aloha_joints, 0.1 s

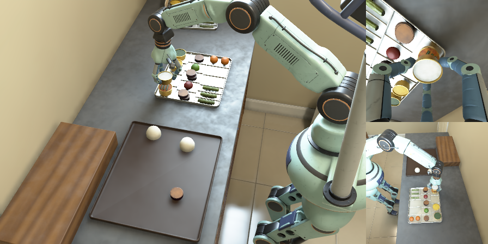R joints 9 49 64 1 61 -26, 618 -94 86, -1 1 -100, 96 29 -1, 52, tips 0 -33 146, 30 17 146, -29 17 147. Torso joints 291. Base. Camera 55 933 1067, 29 -62 -73, -91 -42 -1
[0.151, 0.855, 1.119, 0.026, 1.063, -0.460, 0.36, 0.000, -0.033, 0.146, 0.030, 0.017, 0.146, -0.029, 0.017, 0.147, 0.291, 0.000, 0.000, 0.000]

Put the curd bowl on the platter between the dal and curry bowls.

[0.223, 0.923, 1.003, 0.029, 1.109, -0.531, 0.26, 0.000, -0.025, 0.144, 0.020, 0.011, 0.143, -0.019, 0.011, 0.144, 0.291, 0.000, 0.000, 0.000]
